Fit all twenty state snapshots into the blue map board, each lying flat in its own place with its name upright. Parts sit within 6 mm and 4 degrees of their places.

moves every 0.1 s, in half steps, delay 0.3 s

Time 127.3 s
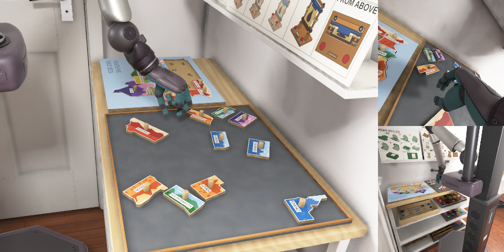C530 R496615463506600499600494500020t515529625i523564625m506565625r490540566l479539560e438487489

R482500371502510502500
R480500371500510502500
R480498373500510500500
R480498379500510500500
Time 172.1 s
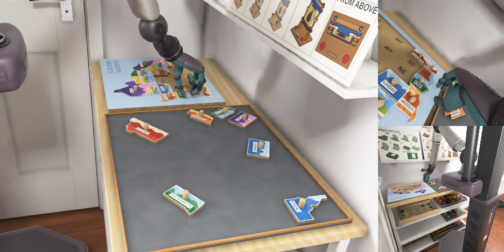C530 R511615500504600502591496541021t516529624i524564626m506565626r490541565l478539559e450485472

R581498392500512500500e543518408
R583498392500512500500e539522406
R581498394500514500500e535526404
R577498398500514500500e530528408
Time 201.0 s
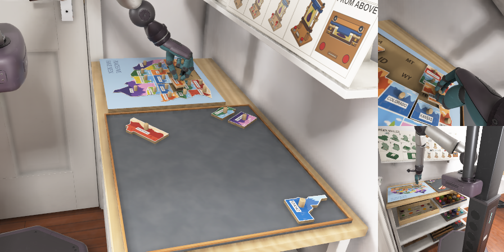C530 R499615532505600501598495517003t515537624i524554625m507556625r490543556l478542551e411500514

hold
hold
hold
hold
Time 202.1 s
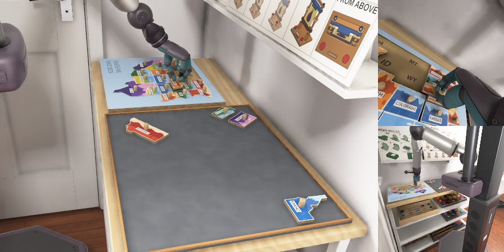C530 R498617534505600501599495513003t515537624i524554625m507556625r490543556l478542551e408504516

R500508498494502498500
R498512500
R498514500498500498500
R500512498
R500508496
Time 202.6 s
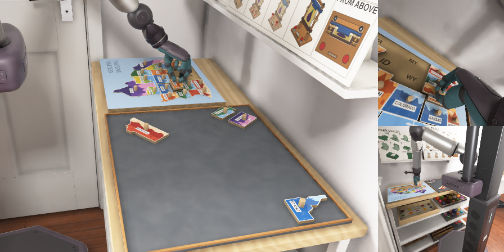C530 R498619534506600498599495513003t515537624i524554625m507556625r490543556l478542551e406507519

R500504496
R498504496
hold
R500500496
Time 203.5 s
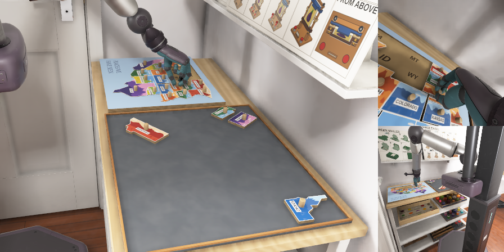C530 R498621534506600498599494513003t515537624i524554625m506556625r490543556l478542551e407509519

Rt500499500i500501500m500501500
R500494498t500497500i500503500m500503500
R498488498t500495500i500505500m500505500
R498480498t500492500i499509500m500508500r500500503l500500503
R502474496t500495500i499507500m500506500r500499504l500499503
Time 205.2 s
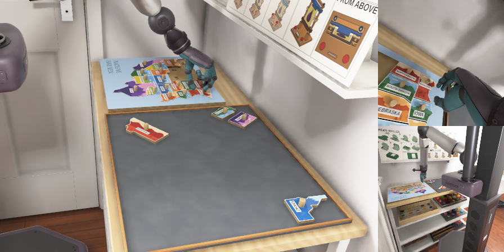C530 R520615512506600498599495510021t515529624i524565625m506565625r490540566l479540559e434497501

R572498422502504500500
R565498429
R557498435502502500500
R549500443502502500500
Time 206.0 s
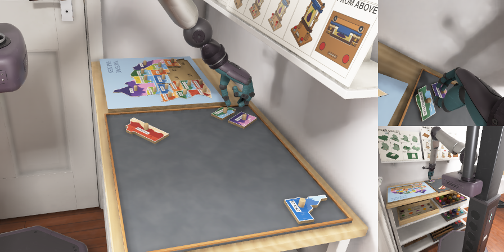C530 R542615488505600500600495507021t515529624i524565625m506565625r490540566l479539560e455497480

R515508481502502500500
hold
hold
hold
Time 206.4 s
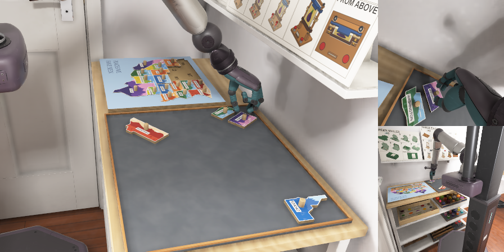C530 R548617482505600500600495506021t515529624i524565625m506565625r490540566l479539560e460500473

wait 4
R498498500
hold
hold
hold
R498510498t500505500i500495500m500496500
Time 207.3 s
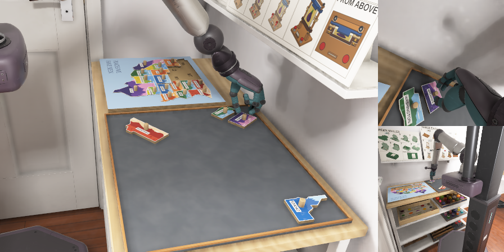C530 R548617482505600501600495506021t515529624i524565625m506565625r490540566l479539560e460500473

R498520498
R498524498i500495500m500496500
R500520498t500504500i500495500m500496500
Rt500504500i500495500m500496500
Rt500504500i500494500m500496500
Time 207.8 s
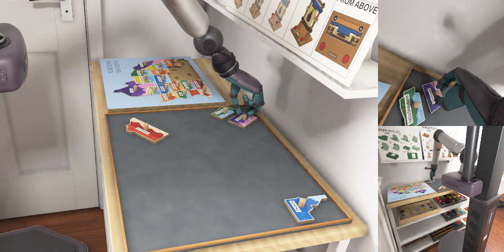C530 R548619482505600500600495506014t515533624i524561625m506562625r490540566l479539560e461501473

R498500498t500499500i500497500m500495500
R498500498t500503499i499498499m500499499
Rt501509497i499497498m500498498r500500498l500501498
Rt501512496i499497498m500498498r500500497l501500497
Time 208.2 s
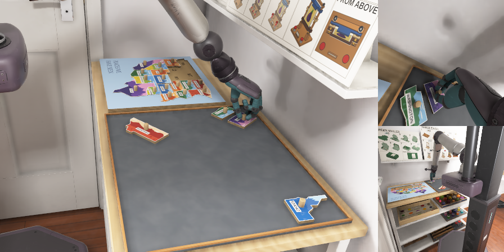C530 R548621482505600501600495506006t515536625i524555626m506557625r490540566l479539560e462503472

Rr500500497l501501497
R500492498t501509497i499495498m500496498r500500497l501501497
R500480498r500500497
R498466500r500500497l500500498
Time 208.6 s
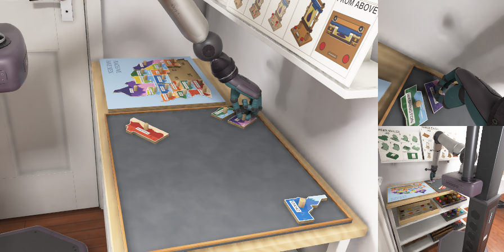C530 R548622482505600501600495506004t515538624i524556625m506557625r490540563l479539557e462503472

R494460504500498500500r500500497l500500498
R487464515500494500500
R477472529498488500500r500501497l500501498
R466482548500482500500
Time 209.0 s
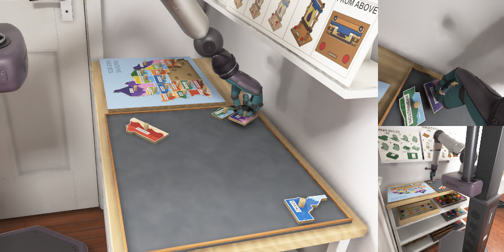C530 R548617482505600501600495506004t515538624i524555625m506557625r490540560l479540554e460500472

R453490568500476500500
R440496581500470500500r499501499l500501499
R433498595500466500500
R427498602500462500500
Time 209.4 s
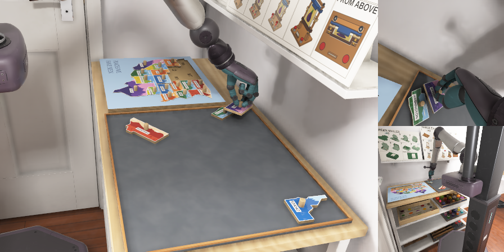C530 R544614488505600500599495513004t515538624i524555625m506557625r490541557l479541552e458497473

R427500604500462500500r500501499
R427498604502462500500
R425500604502462502500
R427498604502462502500
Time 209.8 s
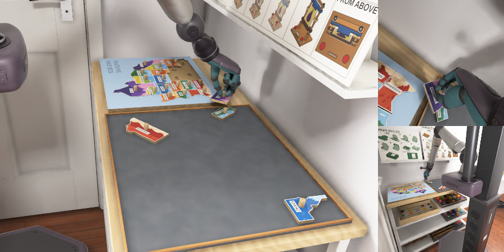C530 R531614507505600501593495537004t515538624i524555625m506557625r490542556l478542551e455492473

R425498604500462500500
R429498602500462500500
R431498596500464500500
R438498585502468500500
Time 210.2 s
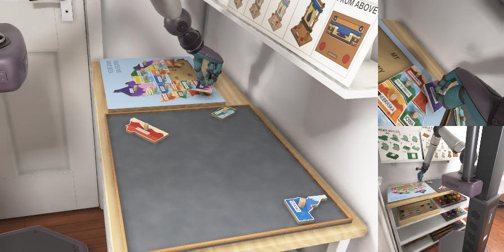C530 R518614526504600503582495557004t515538624i524555625m506557625r490543556l478542551e454492475

R444498577502470500500
R451500568502474500500
R457500560500478500500
R462504550500482502500
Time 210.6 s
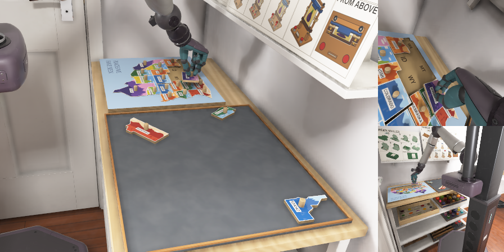C530 R507614542504600503569495572004t515538624i524555625m506557625r490543556l478542551e453493478

R468508542500484502500
R478512531502488500500
R483514523502490500500
R489512515
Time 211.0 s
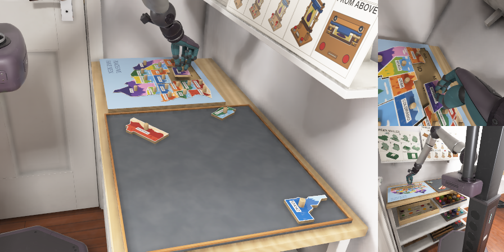C530 R500615552503600504559495580004t515538624i524555625m506557625r490543556l478542551e453495481

R494512504
hold
hold
hold
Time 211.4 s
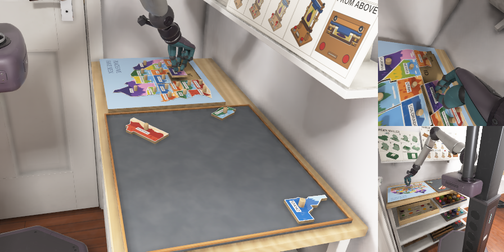C530 R498617556503600504556495583004t515538624i524555625m506557625r490543556l478542551e454498482

hold
hold
hold
R500498496
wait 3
R498502496500500498500
R498506496502500498500
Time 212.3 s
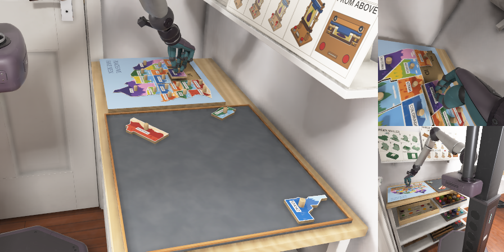C530 R498618555503600504556495583004t515538624i524555625m506557625r490543556l478542551e454499481

R498512496
R498514496
R498512496
R496508494
R496504494
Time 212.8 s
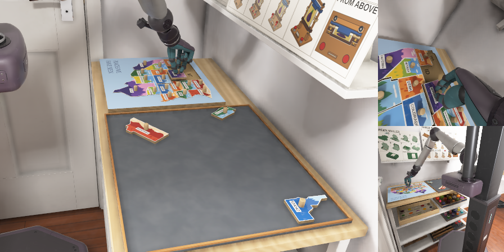C530 R498619555503600505556494583004t515538624i524555625m506557625r490543556l478542551e455500481

R496504494
hold
hold
hold
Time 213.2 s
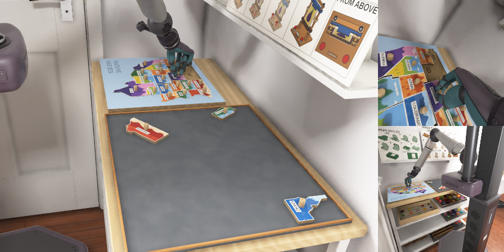C530 R497621555503600505556494583004t515538624i524555625m506557625r490543556l478542551e456501481

R500498498t500504499i499498499m500497499
Rt500499500i500499500m500499500
R500496498t500498500i500502500m500502500
R498494496t500496500i500504500m500504500
R498488496t500494500i500508500m500507500r500499502l500499501
R500480498i500508500m500507500r500497503l501498505
R502472496i500505500m500503500r500498506l500499503
R504472490500502500500i500501500r500499504l501498503
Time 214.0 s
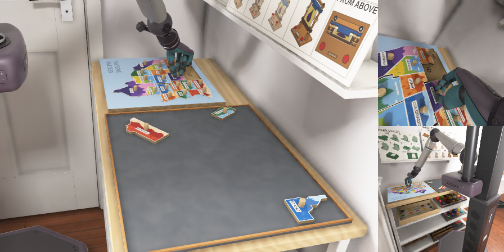C530 R497621554503600505556494583008t515535624i524558625m506560625r490543556l478542551e456500481

R511476477500508500500r500500503l501498503
R518482465500516500500t500499500r500500502
R529490448500524500500r500500502l500500502
R539494432500530500500r500500502
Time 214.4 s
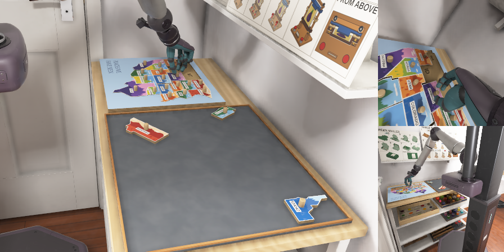C530 R498617554504600505556494582019t515530624i524565625m506565625r490540562l479539556e454497480

R546498418500536500500r500500502l500500501
R552498411500540500500r500500502l500500502
R554498409500542500500
R553498407500542500500
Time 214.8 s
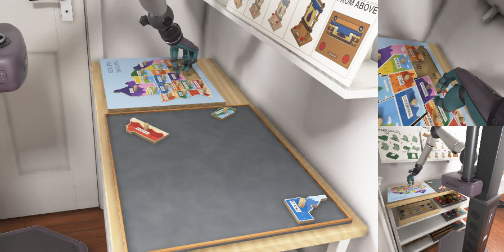C530 R503615545504600505568494573020t515530624i524564625m506565625r490540564l479539558e452493480

R553500405498542500500
R553498407498542500500
R553498407498542500500
R553498407500542500500
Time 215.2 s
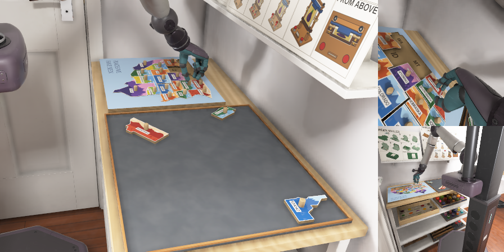C530 R513615529505600504584494554020t515530624i524564625m506565625r490540566l478539560e450491480

R550498411500540500500
R548498418500536500500
R542498426500532500500
R539498434498530500500
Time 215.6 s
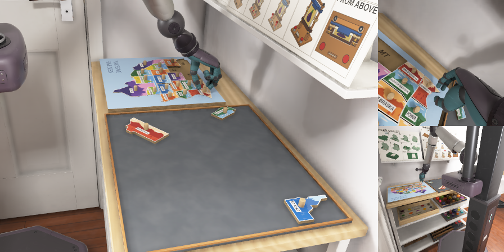C530 R522615513505600502595495531020t515530624i524564625m506565625r490540566l478539560e448492483

R533498442498526500500
R530500450498524498500
R524504457500520498500
R518506465500516500500
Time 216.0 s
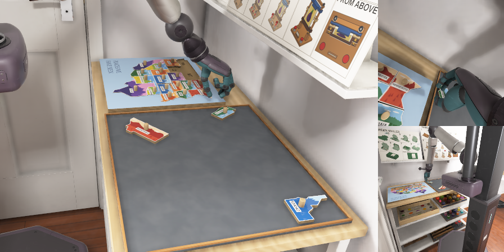C530 R530615500505600501599495512020t515530624i524564625m506565625r490540566l478539560e448495487

R515508471500512500500
R509508480500508500500
R505506488
hold
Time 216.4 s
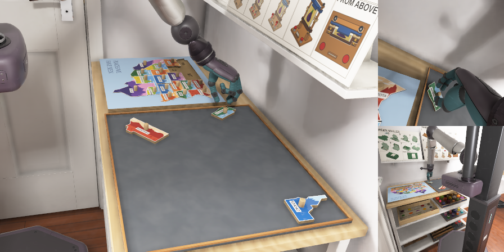C530 R534616493505600500600495500020t515530624i524564625m506565625r490540566l478539560e448498489

hold
hold
R498508498t500503500i500496500m500496500
R498518498
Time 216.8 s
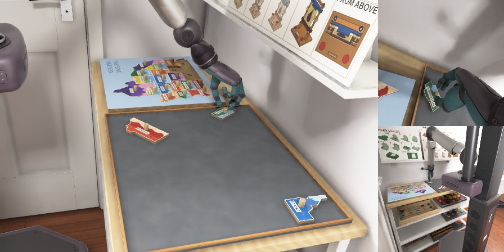C530 R535617491505600500600495497020t515530624i524564625m506565625r490540566l478539560e449499489

R498524498t500503500i500496500m500496500
R498520498t500503500i500495500m500496500
R498512498m500496500
Rt500503500i500495500m500496500
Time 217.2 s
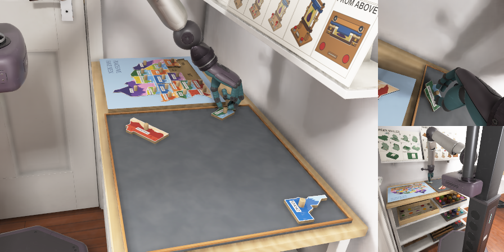C530 R535619491505600500600495497014t515532624i524561625m506561625r490540566l478539560e449500489

Rt500503500i500495500m500496500
Rt500501500i500495500m500496500
Ri499499500m500500499
R498498498t500506498i499498498m500499498r500501499l501501498
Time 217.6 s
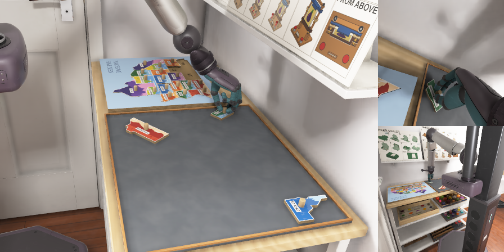C530 R535622491505600500600495497006t515535624i524555626m506557625r490540566l478539560e450502489

R498488498t501510497i498497498m500497498r500500497
R500474498l501500497
R498462502t501507498r500500497l501500497
R496460508500496500500r500500497
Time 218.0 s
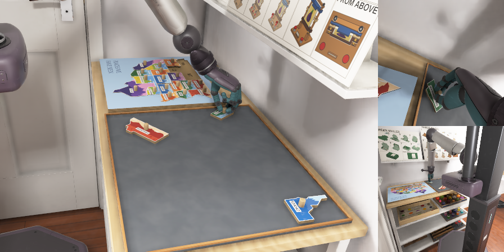C530 R535621491505600500600495497005t515536624i524554625m506556624r490540565l479539558e450501490

R489466527500492500500r500500497l500500498
R484476545500486498500r500500497l500500498
R475488571500480498500
R468494592500474498500r500501497l500501498
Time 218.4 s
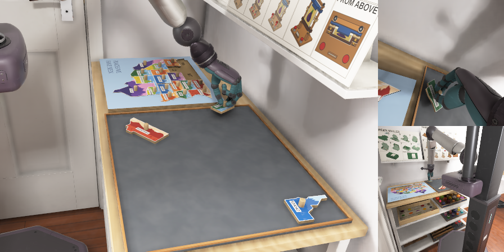C530 R535615493505600500600495499004t515536624i523555625m506556625r490540561l479539555e447497490

R463498610500468496500l500501498
R460498620502464496500t500507498
R456498626502464496500t500508498r499501499l500501499
R456498626502464496500l500501499
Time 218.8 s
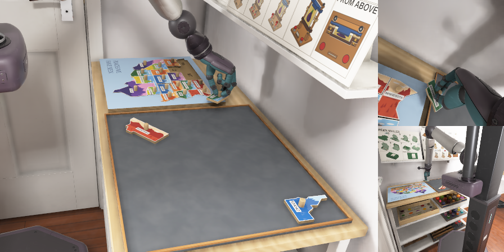C530 R530614508507600500599493514004t515536624i523555625m506556625r490541558l479540553e443496493

R456498628502464496500
R458498628502462496500r500501499l500501499
R458498626500462496500
R456498626500462496500
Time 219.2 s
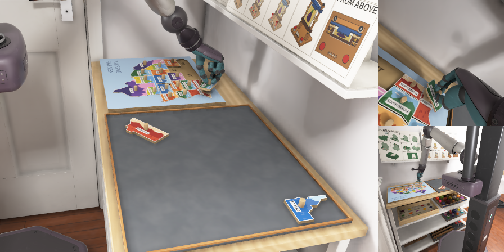C530 R522614531509600503593491535004t515536624i523555625m506556625r490541557l478541551e440497496

R456498626502464496500
R456500624502464496500
R460498618502466496500
R461498612502468496500
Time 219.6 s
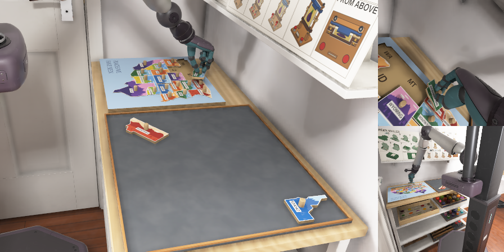C530 R515614554510599504582489555004t515536624i523555625m506556625r490542556l478542551e439500500

R465498600502470496500
R468498590502474498500
R474498577502476498500
R477500567502480498500
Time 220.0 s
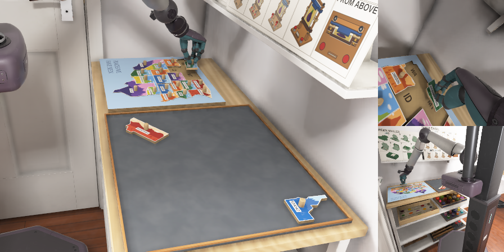C530 R509614572512599507571487569004t515536624i523555625m506556625r490542556l478542551e438505503

R481504555502482498500
R484508545502486498500
R488510533500490498500
R491510522500494500500
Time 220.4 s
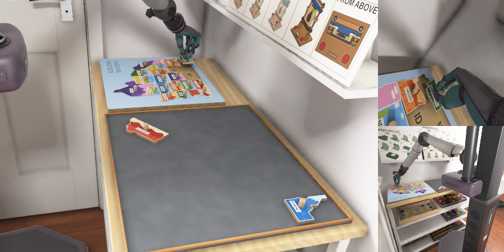C530 R504614587512599509559486579004t515536624i523555625m506556625r490542556l478542551e440512506

R495508512500496500500
R498506504
hold
hold
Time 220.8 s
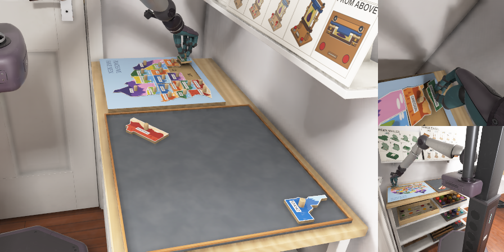C530 R503617592512599509555486582004t515536624i523555625m506556625r490542556l478542551e440516507

hold
R498502498500498500500e498508504
R498506498498496500500
R498512498
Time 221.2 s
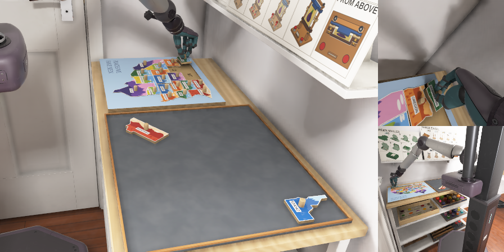C530 R503617593512599509555486582004t515536624i523555625m506556625r490542556l478542551e440517507

R500512498
R498510496
R496504496
hold
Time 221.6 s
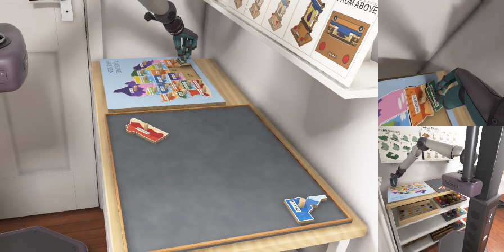C530 R503619593512599509554487583004t515536624i523555625m506556625r490542556l478542551e440519507

R496498498500500502500
R502500500495500510500
R506504502491500516500
R506508502491500516500
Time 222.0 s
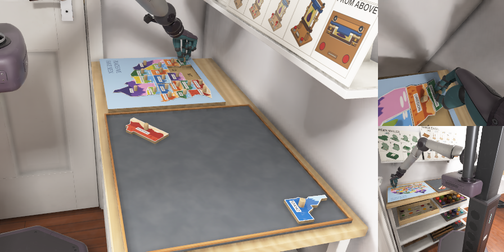C530 R502620593511599509554487583004t515536624i523555625m506556625r490542556l478542551e441519507

R504506502495500510500
hold
hold
hold
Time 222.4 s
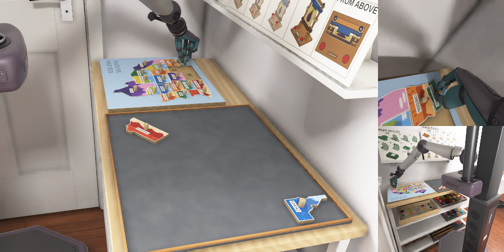C530 R503621593503600504554495584004t515536624i523555625m506556625r490542556l478542551e441523508

Rt500506498i500497499r500501500
R500498498t500502500i500499500m500499500
Rt500499500i500501500m500501500r500499500
R500496498t500497500i500504500m500504500r500499500
R500488498t500495500i500506500m500506500
R498478496500500500500t500494500i500509500m500507500r500499504l500498503
R498470492t500497500l500499503
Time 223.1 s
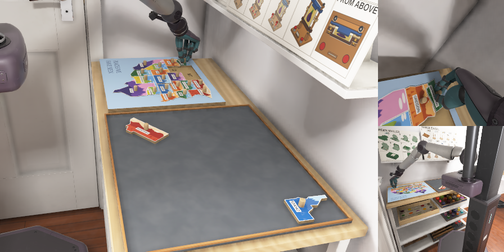C530 R503621593502600503554496584007t515534624i524555625m506557625r490542556l478542551e442524508

R495470486i500504500r500499507l501498506
R495478470i500501500l501500504
R492482452500502500500m500500501r500500504l500500503
R488490426r500500502l500500502
